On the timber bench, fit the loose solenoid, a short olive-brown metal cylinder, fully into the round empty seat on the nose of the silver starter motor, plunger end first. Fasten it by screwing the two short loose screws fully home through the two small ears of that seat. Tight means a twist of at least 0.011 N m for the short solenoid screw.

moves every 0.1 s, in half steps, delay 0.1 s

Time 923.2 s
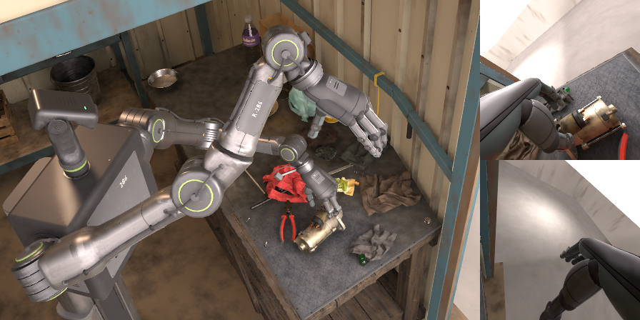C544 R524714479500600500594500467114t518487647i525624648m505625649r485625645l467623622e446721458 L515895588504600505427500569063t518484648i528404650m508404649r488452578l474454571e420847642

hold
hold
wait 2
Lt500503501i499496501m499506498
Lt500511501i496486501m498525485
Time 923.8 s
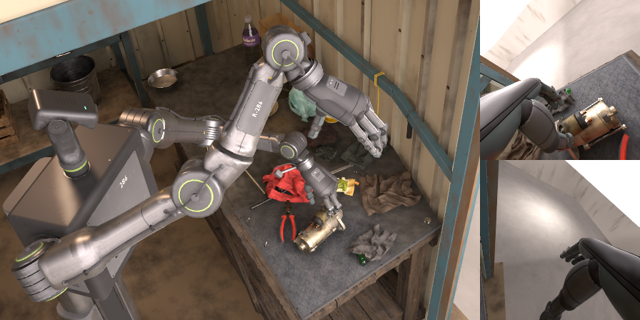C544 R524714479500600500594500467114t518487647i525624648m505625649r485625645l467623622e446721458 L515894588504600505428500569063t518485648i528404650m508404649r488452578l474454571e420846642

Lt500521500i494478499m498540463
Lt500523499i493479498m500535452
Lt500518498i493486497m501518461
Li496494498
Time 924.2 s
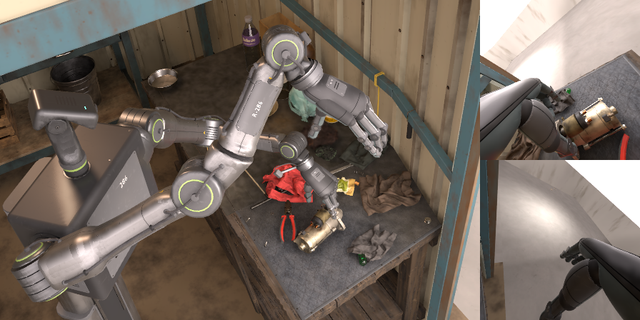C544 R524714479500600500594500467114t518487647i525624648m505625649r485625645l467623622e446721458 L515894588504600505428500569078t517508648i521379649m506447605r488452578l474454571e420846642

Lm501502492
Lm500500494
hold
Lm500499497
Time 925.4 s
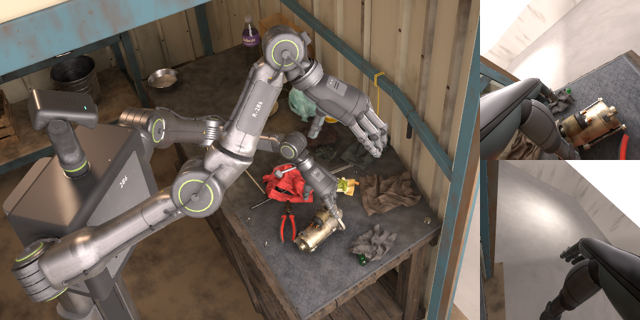C544 R524714479500600500594500467114t518487647i525624648m505625649r485625645l467623622e446721458 L513894587503600504426499567075t518509647i518384650m507448589r488452578l474454571e418847643

L394504482489462504500t500489500i500505498
L382506478487458506500t500489500
L378510477487456506500t500490499i500503499
L378520477489460506500t500490494i500506500
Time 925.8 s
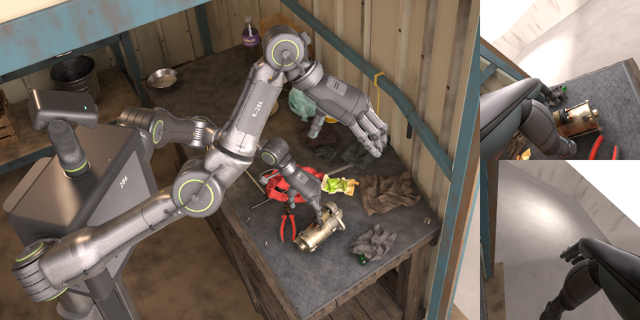C544 R523714479500600500594500467114t518487647i525624648m505625649r485625645l467623622e446721458 L497895584500600499413501550056t518494648i518392649m507448589r488452578l474454571e401849645

L380534480491464507500t500489486i500509496
L391550483493472505500t501489482i500511490
L405564485493480503500t501494488i501510485
L419578490t501495493i501509485
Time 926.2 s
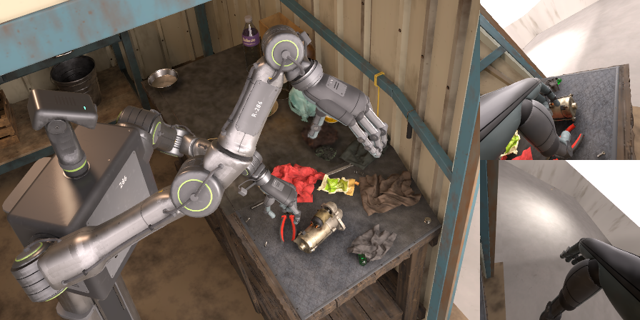C544 R524714479500600500594500467114t518487647i525624648m505625649r485625645l467623622e446721458 L478901581498600493405500532035t519479632i518405642m507448589r488452578l474454571e380856639

L429586491498494502500t501493497i501509490
L440586493t501490499i501509496
L450578494t501491500i501510499
L464562497t501495500i502510500
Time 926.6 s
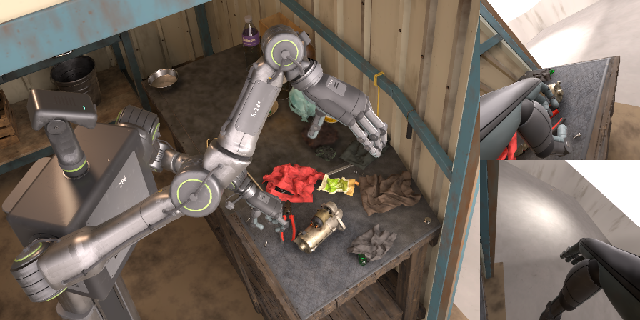C544 R523714479500600500594500467114t518487647i525624648m505625649r485625645l467623622e446721459 L467915579498600491404500528020t520470628i520417630m507448589r488452578l474454571e365861629

L478550499i501505500
L490540498t500496500i500504500
L494536499t499503499i500502499m500500499
L496524497t500497498i501509497m500500497r500500497l501499498
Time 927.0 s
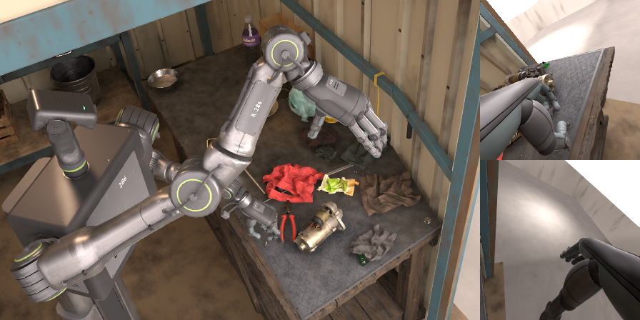C544 R523714479500600500594500467114t518487647i525624648m505625649r485625645l467623622e446721459 L463924579498600491404500528011t521465628i521424630m507448588r488452578l474454571e361863624

L498512498t500501500i500501500m500500501r500501500l501500500
Lt501497501m500500501
Lt500500501i500499500l500500501
Lt501494498i501506498m500500497r500499498l500499498
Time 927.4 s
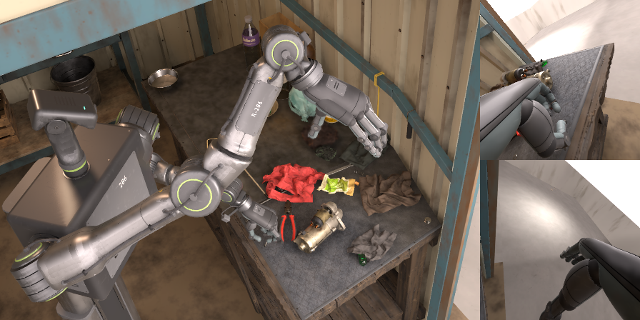C544 R524714479500600500594500467114t518487647i525624648m505625649r485625645l467623622e446721459 L463927579498600491404500528010t521465628i521426629m507448588r489453578l475454571e361864623

Lt500498500i500499501m500499500r500499500l500500501
L496506499m500500501l500500501
L496518499i499496501
L496530501
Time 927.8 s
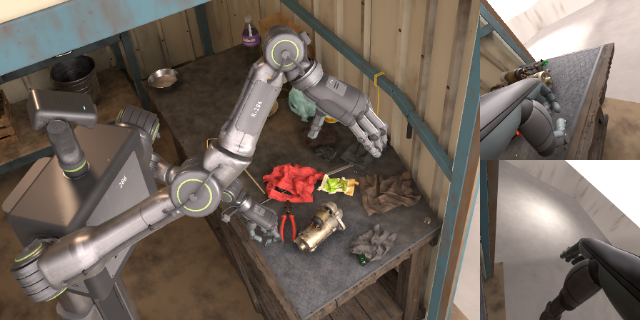C544 R524714479500600500594500467114t518487647i525624648m505625649r485625645l467623622e446721459 L463927579498600491404500528007t521462628i521426630m507448588r489452578l475453571e361864622

L496536501502502500500
L498532502
hold
L498508500500500498500
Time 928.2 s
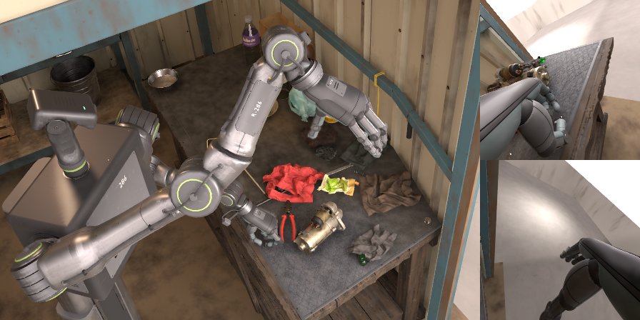C544 R524714479500600500594500467114t518487647i525624648m505625649r485625645l467623622e446721459 L463933579497600492404499529008t521462628i521426629m508448588r489452578l475453571e361865620

hold
hold
hold
hold
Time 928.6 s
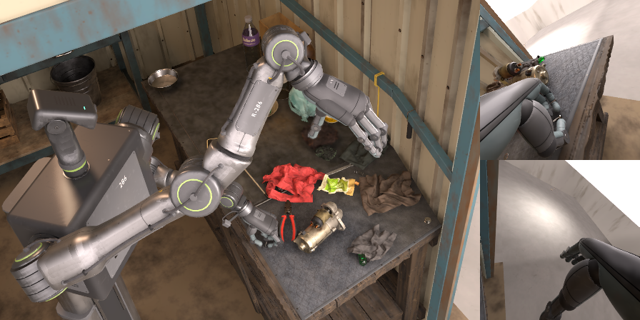C544 R524714479500600500594500467114t518487647i525624648m505625649r485625645l467623622e446721459 L463934579498600492404500529008t521462628i521426629m508448588r489452578l475453571e360865620

hold
L498500498
hold
L498502498
hold
L498502500
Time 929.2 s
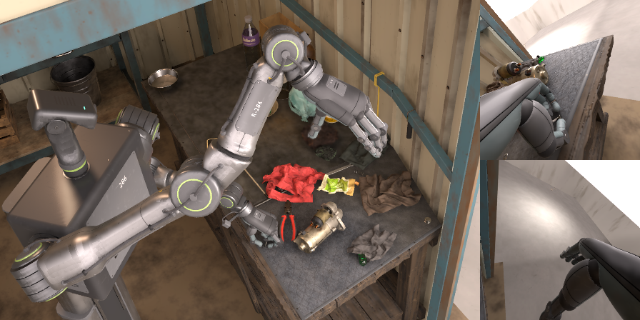C544 R524714479500600500594500467114t518487647i525624648m505625649r485625645l467623622e446721459 L463934579498600492404500529008t521462628i521426629m508448588r489452578l475453571e361866620

hold
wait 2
Lt500497500i500502500
Lt500494500i501505500
hold
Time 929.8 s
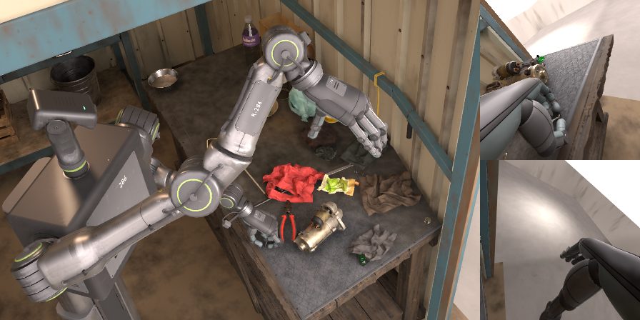C544 R524714479500600500594500467114t518487647i525624648m505625649r485625645l467623622e446721459 L463934579498600492404500529006t521461628i521426630m508448588r489452578l475453571e361866619

Li501505500
Lt500498500i500505500
Lt500498500i500505500
Lt500497500i500505500
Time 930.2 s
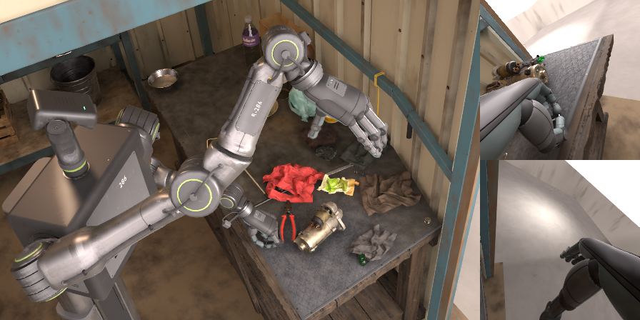C544 R524714479500600500594500467114t518487647i525624648m505625649r485625645l467623622e446721459 L463934579498600492404500529000t521456628i522433630m508449588r489452578l475453571e361866619

Lt500500499i500501499
L498500500t500498498i500502498m500500498r500500498l500500498
Li501503498m500500496r500500496l501500497
Lt501496498
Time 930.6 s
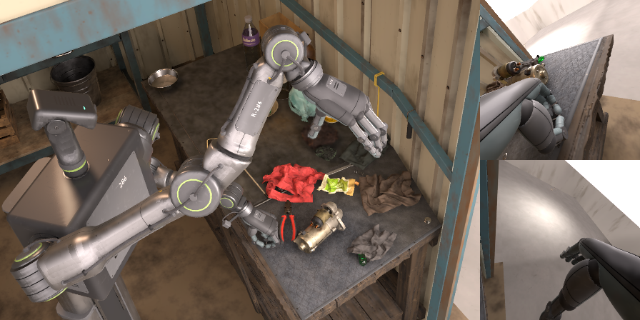C544 R524714479500600500594500467114t518487647i525624648m505625649r485625645l467623622e446721459 L463935579498600492404500529000t521456628i522434629m508448587r489452577l475453570e361866620

L498500498m500500496r499500497l501499497
Li500503499m500500496r499500497l500500497
Lt500497499m500500496r500500497l500500497
L498500500m500500497r500499497l500500497
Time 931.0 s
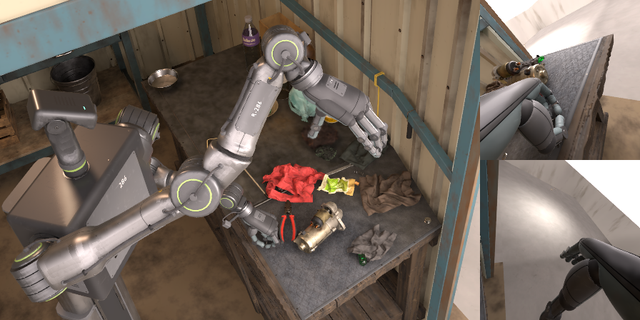C544 R523714479500600500594500467114t518487647i525624648m505625649r485625645l467623622e446721459 L463935579498600492404500529000t521455627i522435629m508448582r488452573l475453566e361866619

Lm500499497l500499498
hold
Lr500499499l500499499
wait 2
L496496499
L496488499
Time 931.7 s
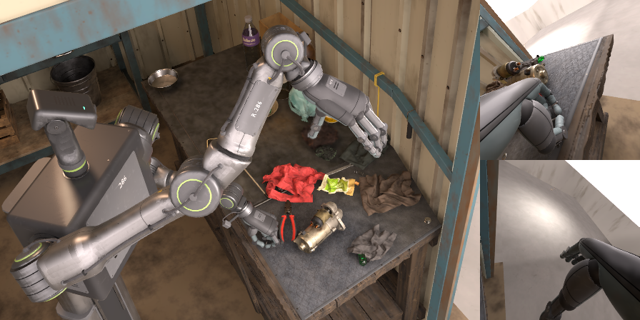C544 R523714479500600500594500467114t518487647i525624648m505625649r485625645l467623622e446721459 L463935579498600492404500529000t521455627i522435629m508447578r488450570l474452563e361866619

L498480500
L498472500i501504498m500500499r500499499
L498462500t501496499i501505498m500499498r499499498l500499498
L498456498
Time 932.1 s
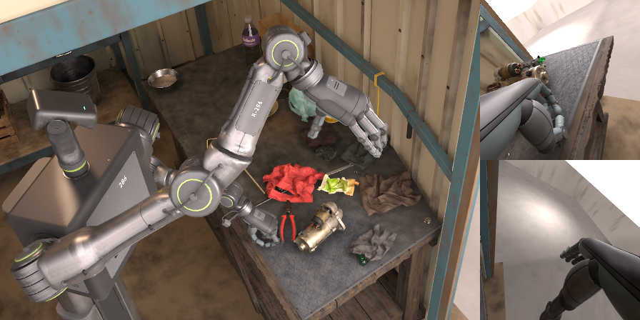C544 R524714479500600500594500467114t518487647i525624648m505625649r485625645l467623622e446721459 L463932579498600492404500528000t521455627i522435630m508447578r488450569l474451563e360865621

L498450498
L498450498t500496498m500500498r500499498
L498462500
L498478500
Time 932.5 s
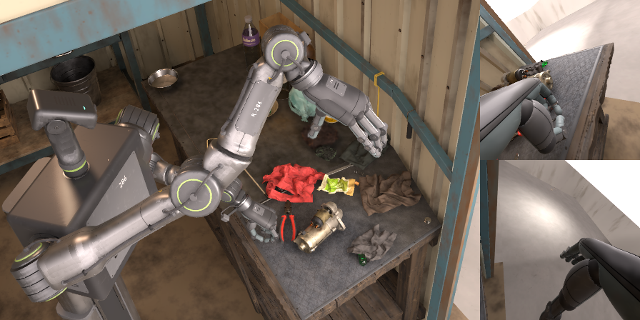C544 R524714479500600500594500467114t518487647i525624648m505625649r485625645l467623622e446721459 L463924579498600492404500528000t521455628i522435630m508446575r488449567l474451561e361863625

hold
hold
hold
R494494497 L496492497
R494482497e500482502 L496480499e504482501
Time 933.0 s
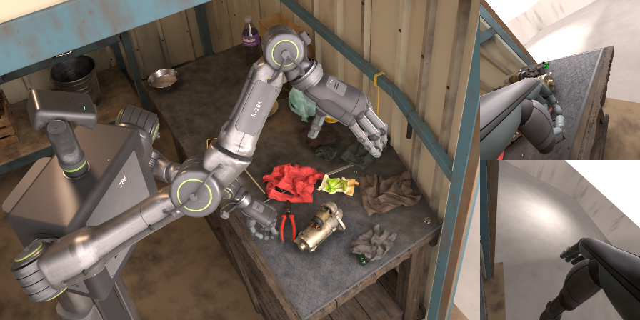C544 R524714479500600500594500467114t518487647i525624648m505625649r485625645l467623622e446721459 L463923579498600492404500529000t521455628i522435630m508447575r488449567l474451561e361862625

R494464497e500466502 L498464500e504466501
R494454499e502456502 L498454500e506454499
R494460497e502460502 L498460498e506460499
R494474497 L496474497
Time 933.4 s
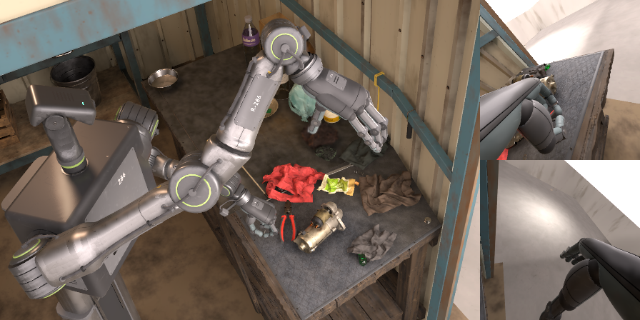C544 R523709479500600500594500467114t518487647i525624648m505625649r485625645l467623622e446715458 L463917579498600492404500529000t521455628i522435630m508447575r488449567l474451561e361856625

hold
L498494500
hold
R494498499
